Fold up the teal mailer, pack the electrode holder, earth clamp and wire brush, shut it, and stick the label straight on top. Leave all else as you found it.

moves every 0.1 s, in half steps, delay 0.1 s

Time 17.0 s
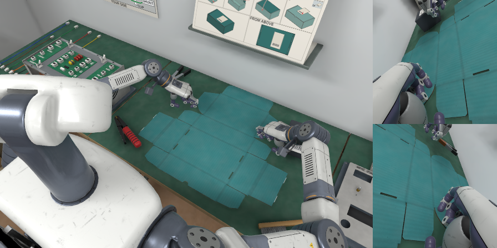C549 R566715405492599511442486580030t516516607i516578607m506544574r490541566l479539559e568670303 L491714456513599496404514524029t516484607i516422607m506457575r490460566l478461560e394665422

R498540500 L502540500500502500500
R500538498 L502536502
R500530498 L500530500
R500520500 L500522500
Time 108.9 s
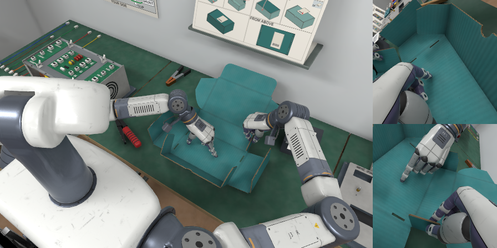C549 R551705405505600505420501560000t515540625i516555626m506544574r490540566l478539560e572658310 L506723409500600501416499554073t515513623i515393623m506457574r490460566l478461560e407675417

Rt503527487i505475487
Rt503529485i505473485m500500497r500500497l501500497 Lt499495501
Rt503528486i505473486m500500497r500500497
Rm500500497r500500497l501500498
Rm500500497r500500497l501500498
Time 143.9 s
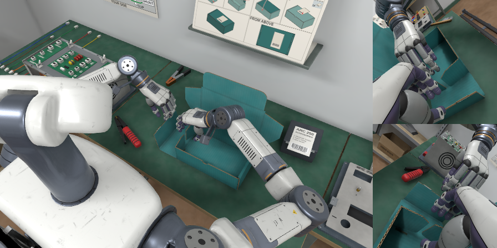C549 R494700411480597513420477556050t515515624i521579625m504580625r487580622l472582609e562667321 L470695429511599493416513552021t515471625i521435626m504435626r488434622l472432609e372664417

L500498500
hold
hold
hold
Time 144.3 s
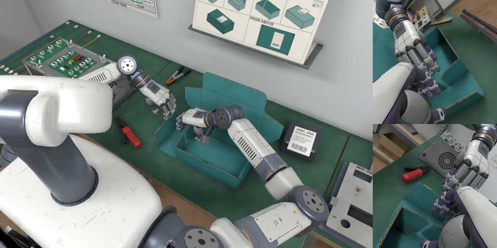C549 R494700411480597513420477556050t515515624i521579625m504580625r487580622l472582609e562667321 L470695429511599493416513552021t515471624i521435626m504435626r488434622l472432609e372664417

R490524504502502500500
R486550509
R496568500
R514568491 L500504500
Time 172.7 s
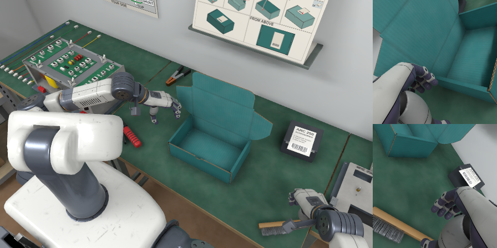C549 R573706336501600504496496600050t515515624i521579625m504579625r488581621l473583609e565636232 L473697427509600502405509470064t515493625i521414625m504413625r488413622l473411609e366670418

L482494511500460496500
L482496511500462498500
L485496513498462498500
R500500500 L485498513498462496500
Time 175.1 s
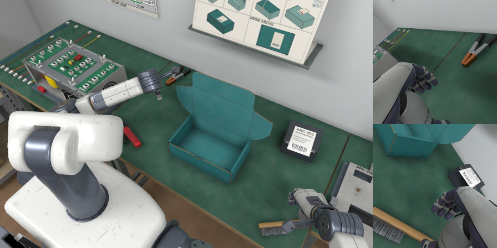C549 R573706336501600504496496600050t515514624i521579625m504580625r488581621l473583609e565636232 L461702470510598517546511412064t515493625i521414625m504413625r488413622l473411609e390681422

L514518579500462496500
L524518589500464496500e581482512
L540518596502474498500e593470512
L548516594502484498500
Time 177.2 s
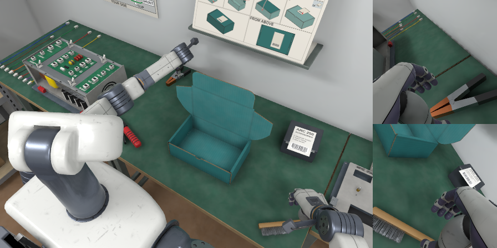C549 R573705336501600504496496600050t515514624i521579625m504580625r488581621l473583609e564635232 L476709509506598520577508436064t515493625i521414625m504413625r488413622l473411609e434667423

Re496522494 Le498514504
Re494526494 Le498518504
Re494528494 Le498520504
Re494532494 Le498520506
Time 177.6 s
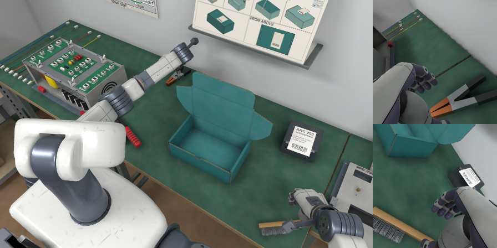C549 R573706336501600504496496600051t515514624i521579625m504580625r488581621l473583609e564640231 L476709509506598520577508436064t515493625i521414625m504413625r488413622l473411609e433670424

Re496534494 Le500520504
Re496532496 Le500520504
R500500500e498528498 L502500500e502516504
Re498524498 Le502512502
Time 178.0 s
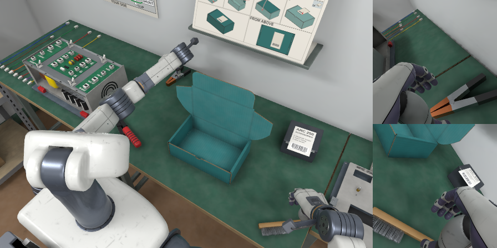C549 R573706336501600504496496600051t515514624i521579625m504580625r488581621l473583609e563647230 L476709509506598520576508436064t515493625i521414625m504413625r488413622l473411609e433674425

R500500500e500514500 L500502500e500508502
hold
hold
hold
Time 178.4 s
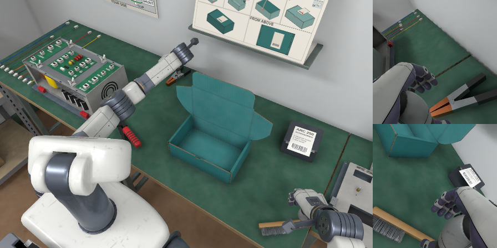C549 R573706336501600504496496600051t515514624i521579625m504580625r488581621l473583609e562650229 L476709509506598520577508436064t515493625i521414625m504413625r488413622l473411609e433676425

hold
R500526496500500502500t500505500i500495500m500495500r500495500l500496500 L500526508500498500500t500496500i500505500m500505500r500505500l500506500
R500550492500498502500 L503552516500496500500
R502556492t500505500i500495500m500495500r500495500 L503560512i500505500m500505500r500505500l500505500
R502552494t500504500i500495500m500495500r500495500l500497500 L502552504t500496500i500505500m500505500r500505500l500505500
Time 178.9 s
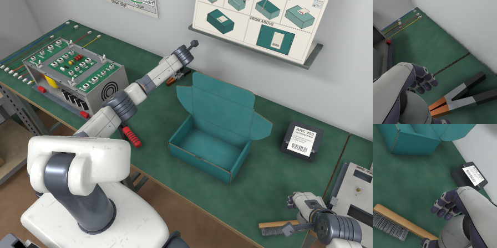C549 R573711335500600504495496600044t515517624i521576625m504576625r488577621l473580609e562650229 L476715511506598519577508437059t515491625i521417625m504417625r488417622l473416609e436676424

R500548496t500504500i500495500m500495500r500495500l500496500 L500530500i500505500m500505500r500505500l500505500
R498542500t500504500m500495500r500495500 L498512500t500496500i500505500m500505500r500505500l500505500
R500526500t500504500i500495500m500495500r500495500l500496500 Lt500496500i500505500m500505500r500505500l500505500
Rt500504500i500496500m500495500r500495500l500496500 Lt500496500i500505500m500505500r500505500l500505500
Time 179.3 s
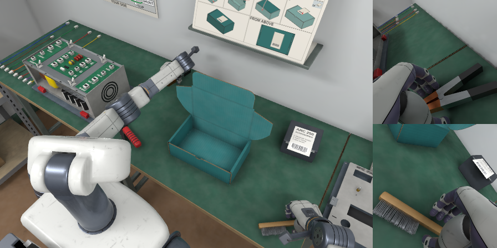C549 R573721334500600504495496600034t515522624i521571625m504570625r488571621l473576609e563651231 L476721511506598520578508437050t515488625i521423625m504423625r488422622l473422609e438679423

R500502500t499504500i500495500m500495500r500495500l500496500 Lt500495500i500505500m500505500r500505500l500505500
Rt499505500i500495500m500495500r500495500l500496500 Lt500495500i500505500m500505500r500505500l500505500
Rt499505500i500495500m500495500r500495500l500495500 Lt500495500i500505500m500505500r500505500l500505500
Rt500506500i500495500m500501500r500495500l500495500 Lt500494500i500501500m500505500r500505500l500505500
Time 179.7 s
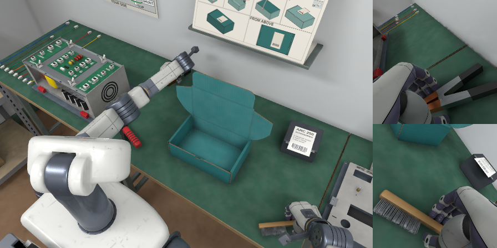C549 R573722334500600504495496600025t515525625i521565625m504565625r488566622l473571609e564651231 L476721511506598520578508437041t515485625i521428626m504429625r488428622l473428609e437679423

Rt500506500i500495500m500502500r500495500l500495500 Lt500494500m500505500r500505500l500505500
Rt500506500i500495500r499500500l500495500 Lt500493500m500505500r500505500l500505500
Rt500506500i500495500r500501500l500494500 Lt500493500m500499500r500505500l500505500
Rt500507499l500494500 Lt500493500m500499500r500505500l500505500
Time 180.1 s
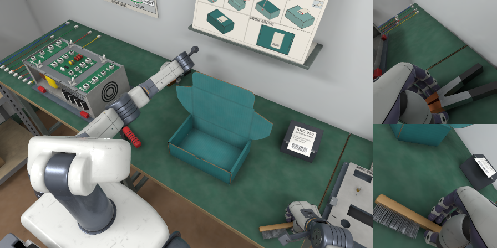C549 R573722334500600504495496600018t515530625i521559626m504565625r488561622l472565610e564651231 L476721511506598520578508437033t515479625i521429626m504433626r488435622l473434609e437679423

Rt501508497i500496498m500498499r500499500l500495500 Lt500493500r500505500l500505500
Rt502518494i500491496m500495498r500498499 Lt500493498i500503499m500502499r500501500l500498500
Rt503527489i499485494m500493497r500496499 Lt501483495i499509498m500505498
Rt503528489i499484494m500494498 Lt502474491i499514497m501508498r500500499
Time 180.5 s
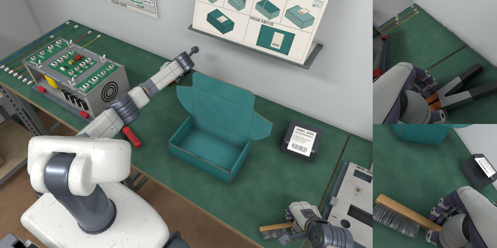C549 R573722334500600504495496600014t515533624i521559625m504564625r487562622l472559610e564651231 L476721511506598520578508437029t515475625i521430625m504433625r488437622l473439609e437679423

R500496502i499483493m500495499 L500496500i499512497r500502499
R500472502i499482493r501495498 L496474492t501481495i500510498m500505499r500503499
R500444508500504500500 L489450484500502500500m500506498r500505498
R497432522500510500500 L478448465500508500500t501480494i500511497
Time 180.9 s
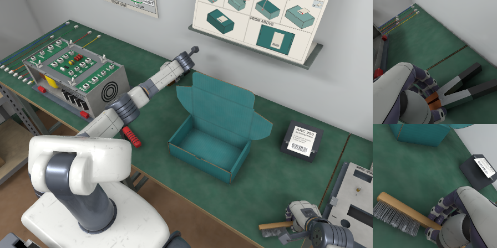C549 R573720334500600504495496600011t515535624i521559626m504561624r487562622l472558610e563651230 L476720511506598520578508437025t516473624i521431625m504434625r487437622l473435609e436679424

R496434538500516500500t502526489r500497499 L470460447500512500500t501477492i500513496m500507497
R495438556500522500500 L463472436500516500500t502473490i500515496m500507497
R493434572500530500500 L456474422500522500500e388536507
R490434581500536500500 L450476412498528500500t501473490m501507498e382528501
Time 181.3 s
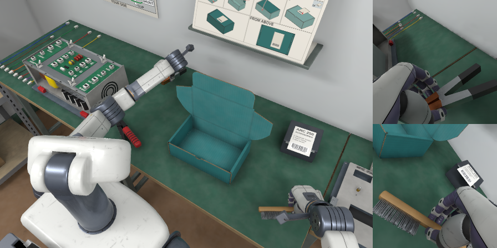C549 R572706342500600504506496600011t516535624i520560626m504561624r488561621l472558610e566654234 L470711501507598520572508432025t516473624i521431625m503435625r487438621l473435609e419686427

R488442581500540500500 L450476414498534500500
R485458573500540500500 L456476424498536500500
R481476565500540500500 L463478434498538500500
R480488549500532500500t501525489i500481492m500496498 L469478439498538500500
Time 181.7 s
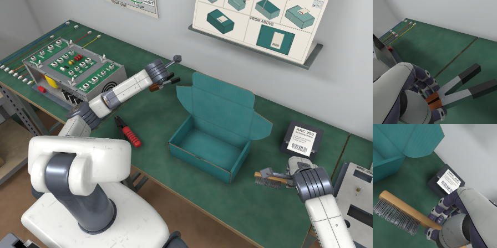C549 R570694358501600504533496594011t516535624i520560626m504561624r488561621l472558610e577670255 L460706483511598518555509417025t516472624i521431625m504434625r487438621l473435609e396691426

R487496525 L471478445498538500500
R496500506498504498500 L472480447498538500500
L474478447500538498500e425482481
L476480449500538498500
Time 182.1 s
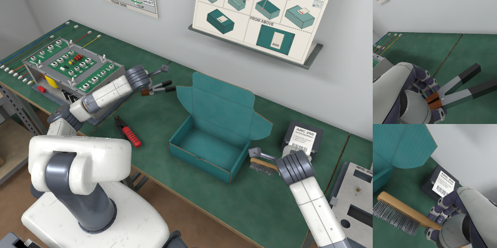C549 R567692365502600504547496588011t516534624i522559626m504561624r488561621l472558610e580674267 L454701471515598513529508405025t516472624i521431625m504434625r487438621l473435609e380690423

L476480451498538500500
L480480449498536500500
L485480445500536498500
L493480438500538498500
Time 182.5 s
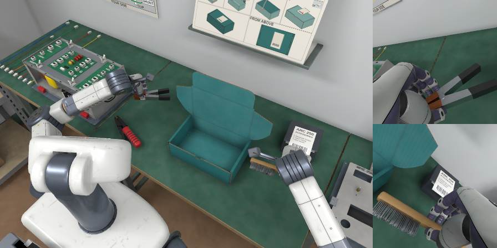C549 R567692365502600503547496588011t516534624i522559626m504561624r488561621l472558610e580675267 L449697460518598509503508400025t516472624i521431625m504434625r487438621l473435609e365686418

L505482434498538500500t499474490i499516495m500508497r501503500
L525484429498536500500
L551488426500532500500
L571492427500526500500
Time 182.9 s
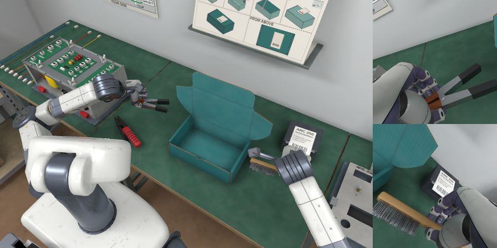C549 R567692365502600503547496588011t516534624i522559626m504561624r488561621l472558610e580675267 L450694445520598503476508403025t515472624i521431625m504434625r488437622l473435609e358682415

L583498432498518500500
L585502438498512500500i500515496r500502499e600524537
L587502438500512498500
L587500438500512498500
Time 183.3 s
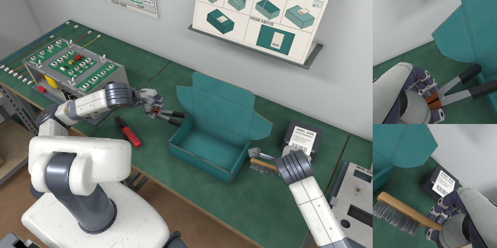C549 R567693365502600503547496588011t516534624i522559626m504561624r488561621l472558610e580675268 L467693430520598500462508408025t515472624i521431625m504434625r488437622l473435609e376688422

L587500438500512500500t501474491r500504499e605504521
L587500440500512500500e597482520
L589500438500512498500e591466518
L587500440498512498500e593472510
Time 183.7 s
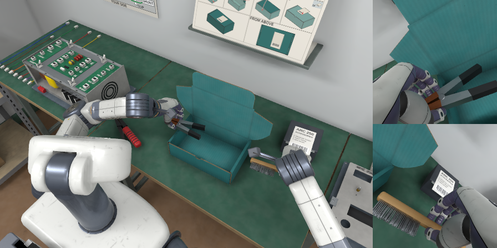C549 R567692365502600503547496588011t516534624i522559626m504561624r488561621l472558610e580674267 L486693417520598498453508412025t515472624i521431625m504434625r487437622l473435609e398688427

L585500440498512500500e598486499
L572500449500510500500e586496492
Rt500525490i498481492m501495498 L537500472
L508500494500502498500
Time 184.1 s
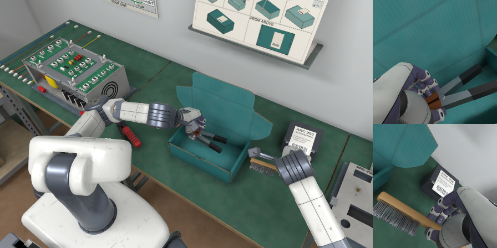C549 R567693365502600503547496588011t516534624i522559626m504561624r488561621l472558610e580675268 L503694405520598496446508416025t515472624i521431625m504434625r487437622l473435609e418684427

hold
hold
hold
hold
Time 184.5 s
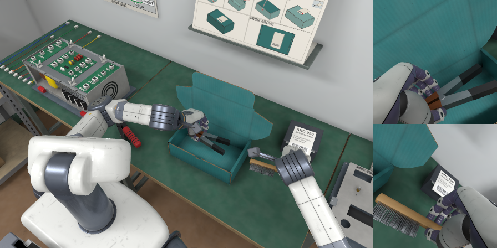C549 R567692365502600503547496588011t515534624i523558625m505561624r488561621l472558610e580675267 L504694404520598496446508416025t515472624i521431625m504434625r487437622l473435609e419685427

Re500492496
hold
R500500500e498486492 Le496494498
Re498482490 L500502500e492490498
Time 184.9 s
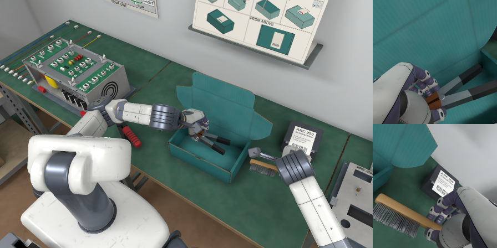C549 R567692365502600503547496588011t515534624i523558625m505561624r488561621l472558610e580673267 L504694404520598496446508416025t515472624i521431625m504434625r487437622l473435609e418684427

Re497478488 Le490486496
R498502500e495478488 Le490488496
Rt501526489i496481491e495474488 Le490484494
Re495470488 Le488482495
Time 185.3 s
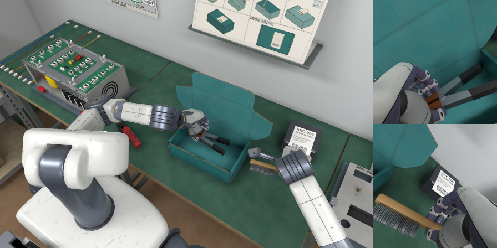C549 R567692365502600504547496588011t515534624i523558625m505561624r488561621l472558610e579669265 L504694404520598496446508416025t515472624i521431625m504434625r487437622l473435609e416682426

Re495466488 Le486480495
Rt504526490i503482493m500496498r501499500e495468488 Le486480495
Re495470488 Le486480493
Re496468490 Le488478493
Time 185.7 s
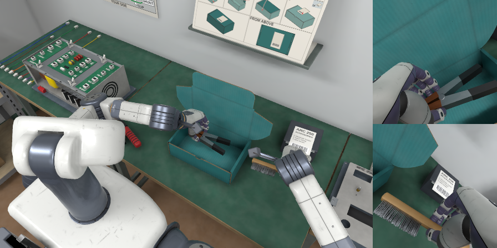C549 R567693365502600503547496588011t513534624i517559625m505560624r488560621l472558610e578662263 L504694404520598496446508416025t515472624i521431625m504434625r487437622l473435609e414678425

Ri499481492r500498499e496468490 Le488478493
Re496470492 Le488478493
Re496468492 Le488478493
Re496472494 L500498500e490478492
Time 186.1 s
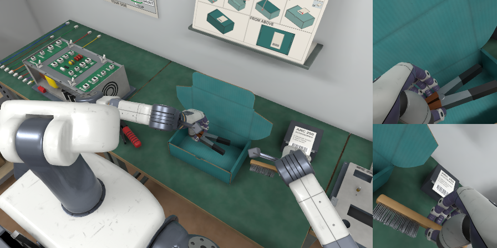C549 R567693365502600503547496588011t515534624i521559625m505560624r488561621l472558610e577656262 L504694404520598496446508416025t515472624i521431625m504434625r487437622l473435609e411673424

R500498500e496476494 Le492482494
Re498480496 Le494484494
Re498484496 L498498500e494488496
Le496492496
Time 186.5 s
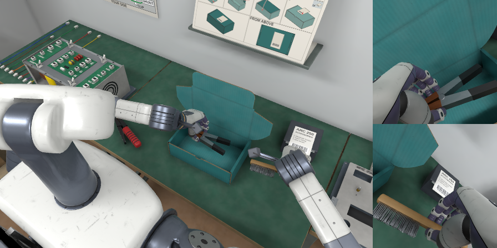C549 R567693365502600503547496588011t515534624i520559625m505560624r488561621l472558610e577650261 L504694404520598496446508416025t515472624i521431625m504434625r487437622l473435609e409669422

hold
hold
hold
hold
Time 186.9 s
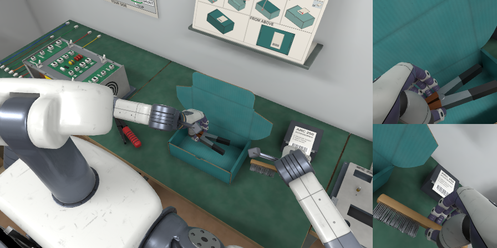C549 R567693365502600503547496588011t515534624i520559625m505560624r488561621l472558610e577649261 L504694404520598496446508416025t515472624i521431625m504434625r487437622l473435609e408668422

L500532498
R500498498 L500568496
L498580498e481530481
L498572500e483522485
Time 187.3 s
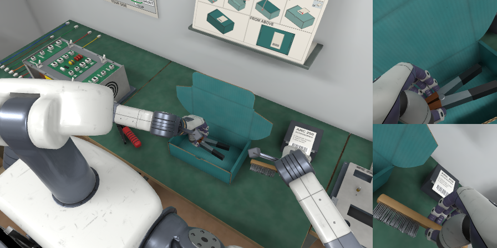C549 R567693365502600503547496588011t515534624i520559625m505560624r488561621l472558610e577649261 L504703404520598496446508416025t515472624i521431625m504434625r487437622l473435609e407672420

L500566500e487522485
L500560500t501475491i499516495r501503499e489522486
L498544500e491516488
L498526500e496510492
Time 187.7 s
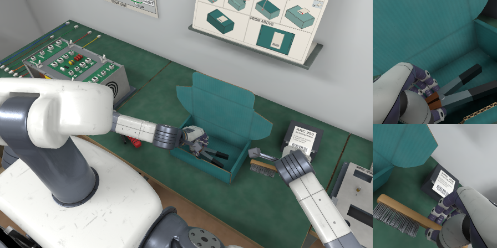C549 R567693365502600503547496588011t515534624i520559625m505560624r488561621l472558610e577649261 L504717404520598496446508416025t515473624i521431625m504434625r488437622l473435609e404676417

L500518500e498506494
L500516498e500504496
hold
hold
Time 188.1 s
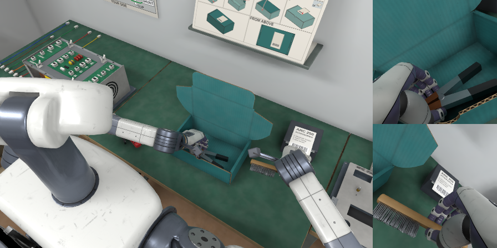C549 R567692365502600503547496588011t515534624i520559625m505560624r488561621l472558610e577649261 L504721404521598496446508416025t515473624i521432625m504434625r488437622l473435609e403678416

Lt500480495i500512497m500506498
L500500500t500493498i500504499m500502499r500501500
Lt500501500i500499500m500499500r500499500l500499500
Rt504526489r500499500 L500498500t500503500i500497500m500497500r500496500l500496500
L500482500t500505500i500495500m500495500r500495500l500494500
L500462502t500518500i500483500m500484500r500485500l499481500
L504436508t500526500i500473500m500478501r500477501l500476499
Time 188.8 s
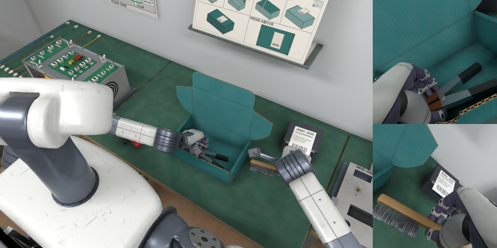C549 R567693365502600503547496588011t515534624i520559625m505560624r488561621l472558610e577649261 L504720403520598496446508416031t515476624i521428625m503431625r488434622l473432609e403678416

R494498504 L509414512t500522500i500481500m501481501l500480498
R467500530 L511400516m501487500r500485500l501490498e527456527
R439502557 L505404520500500502500t500503500r500491499l500495498e519450529
R421502572 L467436532502506504500
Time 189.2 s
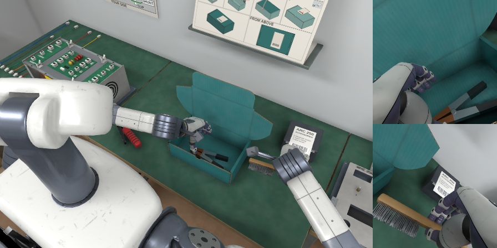C549 R565692367502600504547496588011t515534624i520559625m505560624r488561621l472558610e577651264 L506703406521598496446508416078t515500625i521405626m504409626r488411623l473409608e406671420

R419500572 L426476543502510506500r500497499
R417500570 L402494547502512508500
R419498570502500500500 L400496547502514508500
R421502570 L402498547504514508500e383450489
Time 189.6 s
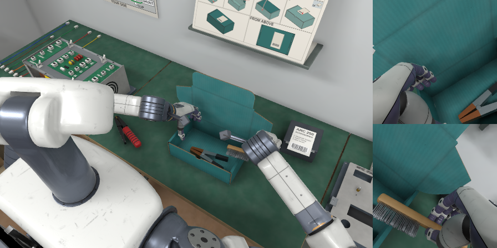C549 R548693382502600503547496588011t515534624i520559625m505560624r488561621l472558610e575662287 L493694414516599497441507420080t515501625i521405625m504406626r488405622l472405607e393663423

R423502570 L404498544504512508500e385442483
R419502572 L402502543502512508500
R419500570e453512602 L400506541502512508500
R419500570e452504594 L397512535502512508500
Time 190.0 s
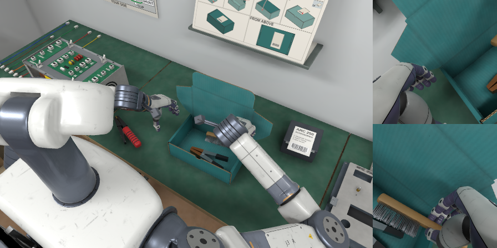C549 R531693397501600504547496588011t515534624i520559625m505560624r488561621l472558610e567669309 L472694424510599499433506426080t515501625i521405625m504406626r488405622l472404607e367652420

R427500565 L397520529502510508500
R454502540 L399528521502510506500
L399532515502508506500
R500500498 L400534513502508506500
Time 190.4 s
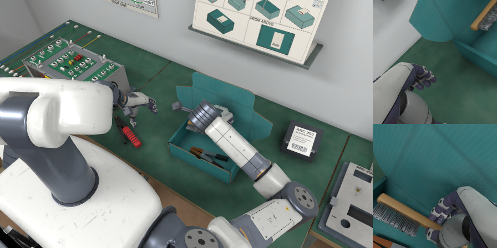C549 R516693410502600504547496588011t515534624i520559625m505560624r488561621l472558610e558670326 L450698430505600500427504432080t515501625i521405625m504406626r488405622l472404607e347640408

L406532510502508504500
L438522509502504502500
hold
hold
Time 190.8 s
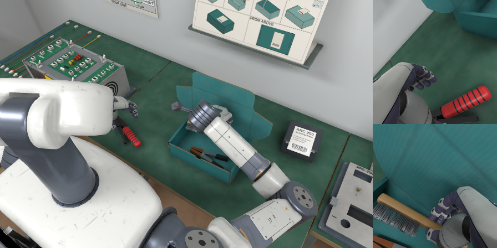C549 R516693410502600504547495588011t515534624i520559625m505560624r488561621l472558610e558670326 L431704432502600502423503436080t515501625i521405625m504406626r488405622l472404607e336629397

hold
Rt504525490i499480491r500497499
hold
R498498500
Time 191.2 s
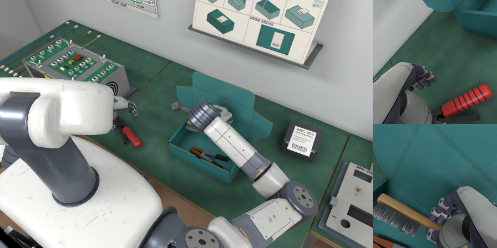C549 R516693410502600504547496588011t515534624i520559625m505560624r488561621l472558610e558670326 L431705432502600502423503436080t515501625i521405625m504406626r488405622l472404607e336629397

L500500500
hold
hold
R500540500 L492524500500506500500t500496500i500505500m500505500r500505500l500504502
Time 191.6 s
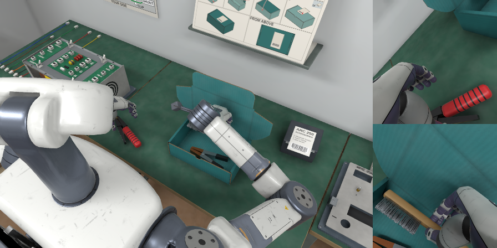C549 R516693410502600504547496588010t515534624i516559625m504559623r488559621l472558610e558670326 L431705432502600502423503436080t515501625i521405625m504406626r488405622l472404607e336629397

R500580500500500498500 L486548503500512500500
R500594500 L486558501498510500500i500505500r500505500l500504502
R500580502t503525490m500498499r500499500e493526480 L492552500500506500500t500497500i500505500m500505500r500505500l500505501
R500562500 L496550500t500497500i500505500m500505500r500505500l500506501
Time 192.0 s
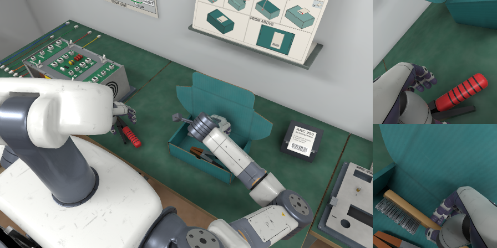C549 R516708410502600504547495588010t515534624i516559625m504559623r488559621l472558610e556675323 L429714433502600501420502441071t515497625i521411625m504411626r488410622l472408608e336630398

R500540498 L498542500t500497500i500505500m500505500r500505500l500504500
R500526500 L500526500t500497500i500505500m500505500r500505500l500500499
R500522500 Lt500497500i500505500m500505500r500505500l499497498
Rt502525490i504479491r500499500 Lt500497500i500505500m500505500r500505500l499497498
